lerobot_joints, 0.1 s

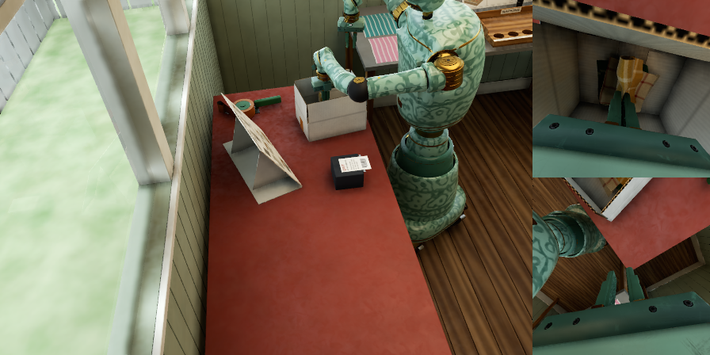R joints 147 64 -120 140 145 -101 33, 320 -247 260, 0 1 -100, 93 -38 0, 19. L joints 93 1 -91 80 119 -111 31, 474 -45 116, 0 6 -100, -99 -11 -1, 3. Torso joints 294. Base. Camera 749 1659 1353, 2 -72 -70, -99 8 -11
{"right_j1.pos": 147.4, "right_j2.pos": 63.9, "right_j3.pos": -119.8, "right_j4.pos": 140.1, "right_j5.pos": 145.3, "right_j6.pos": -101.2, "right_j7.pos": 33.2, "right_grip.pos": 17, "left_j1.pos": 92.7, "left_j2.pos": 1.3, "left_j3.pos": -90.9, "left_j4.pos": 79.6, "left_j5.pos": 119.2, "left_j6.pos": -111.1, "left_j7.pos": 30.8, "left_grip.pos": 3, "t1.pos": 294.1, "forward.pos": 0.0, "left.pos": 0.0, "turn_left.pos": 0.0}

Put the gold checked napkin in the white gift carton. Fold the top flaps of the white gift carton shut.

{"right_j1.pos": 147.4, "right_j2.pos": 63.9, "right_j3.pos": -119.8, "right_j4.pos": 140.1, "right_j5.pos": 145.3, "right_j6.pos": -101.2, "right_j7.pos": 33.2, "right_grip.pos": 17, "left_j1.pos": 94.8, "left_j2.pos": 1.2, "left_j3.pos": -90.3, "left_j4.pos": 80.5, "left_j5.pos": 124.8, "left_j6.pos": -113.4, "left_j7.pos": 30.3, "left_grip.pos": 4, "t1.pos": 294.1, "forward.pos": 0.2, "left.pos": -0.1, "turn_left.pos": 0.0}
